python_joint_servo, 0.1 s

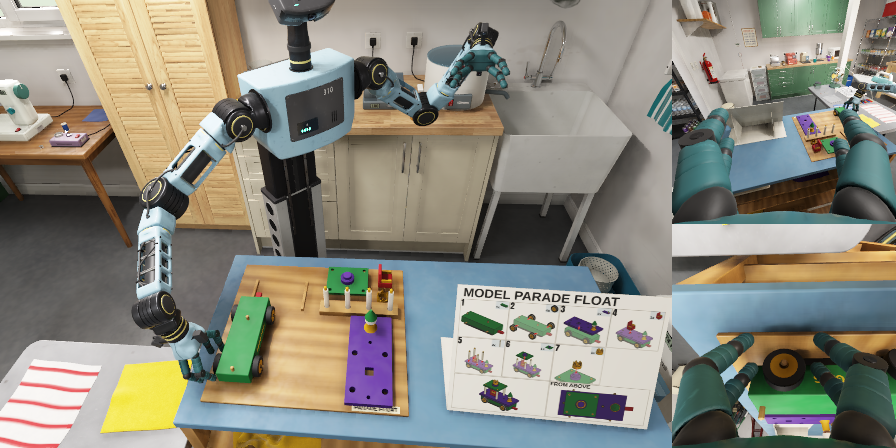R joints 0 62 0 64 84 -72 -165, 412 -562 35, 23 24 -94, -74 68 0, 61, tips 19 -39 131, 19 38 131, -19 39 130, -19 -38 130. L joints 11 45 47 117 -66 89 -120, 402 337 501, 60 -79 -17, -80 -59 -7, 112, tips 19 66 131, 19 -66 131, -19 -66 131, -19 66 131. Torso joints 840. Base. Camera 1043 -600 945, -62 43 -66, 60 80 -4
right.servo_j([-0.001, 1.078, -0.001, 1.124, 1.458, -1.256, -2.888])
right.gripper.move(0.061)
right.move_thumb(0.019, -0.039, 0.131)
right.move_index(0.019, 0.038, 0.131)
right.move_middle(-0.019, 0.039, 0.130)
right.move_ring(-0.019, -0.038, 0.130)
left.servo_j([0.198, 0.790, 0.821, 2.043, -1.157, 1.561, -2.090])
left.gripper.move(0.112)
left.move_thumb(0.019, 0.066, 0.131)
left.move_index(0.019, -0.066, 0.131)
left.move_middle(-0.019, -0.066, 0.131)
left.move_ring(-0.019, 0.066, 0.131)
torso.move(0.840)
base.move(0.000, 0.000, 0.000)

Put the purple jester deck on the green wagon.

right.servo_j([-0.069, 1.136, 0.067, 1.204, 1.494, -1.289, -2.837])
right.move_thumb(0.019, -0.040, 0.131)
right.move_index(0.019, 0.039, 0.131)
right.move_ring(-0.019, -0.039, 0.130)
left.servo_j([0.198, 0.789, 0.822, 2.043, -1.157, 1.562, -2.090])
